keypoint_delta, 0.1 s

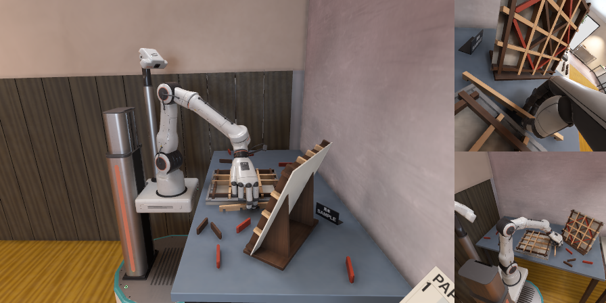R 81 527 965, 0 100 3, 11 3 -99, 14, tips 22 49 177, 34 83 178, 9 84 178, -14 57 94, -31 56 84. Base. Camera 554, -1 29 96, 100 3 0

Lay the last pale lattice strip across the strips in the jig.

R500500500501500491499499509t500506500i500496500m500495500r500500500l500500500
